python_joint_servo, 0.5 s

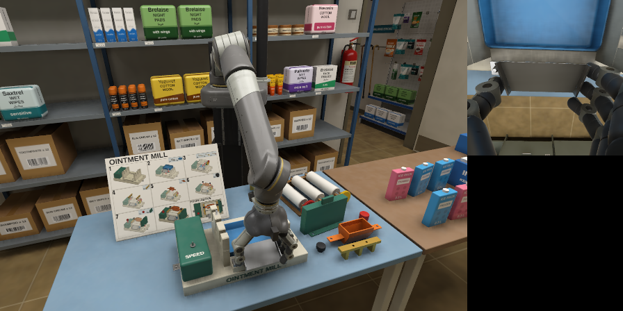R joints -11 76 11 59 -31 61 -106, 704 191 97, -8 -3 -100, -39 92 1, 111, tips 0 -72 176, 30 61 178, 0 62 178, -30 49 178. Torso joints 969. Base. Camera 1247 193 664, -89 -13 -43, -13 99 -3
arm.servo_j([-0.189, 1.319, 0.196, 1.024, -0.533, 1.062, -1.852])
arm.gripper.move(0.111)
arm.move_thumb(0.000, -0.072, 0.176)
arm.move_index(0.030, 0.061, 0.178)
arm.move_middle(0.000, 0.062, 0.178)
arm.move_ring(-0.030, 0.049, 0.178)
torso.move(0.969)
base.move(0.000, 0.000, 0.000)

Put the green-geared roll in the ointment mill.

arm.servo_j([-0.199, 1.265, 0.173, 0.959, -0.534, 1.199, -1.823])
arm.gripper.move(0.124)
arm.move_thumb(0.000, -0.075, 0.176)
arm.move_index(0.030, 0.073, 0.178)
arm.move_middle(0.000, 0.073, 0.178)
arm.move_ring(-0.030, 0.072, 0.178)
